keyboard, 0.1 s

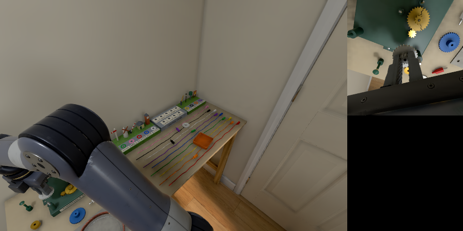R -459 551 266, 0 100 0, 99 0 -11, 13. Base. Camera 1428, 0 62 79, 100 0 0

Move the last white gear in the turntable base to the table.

> a16 f9 s17 x13
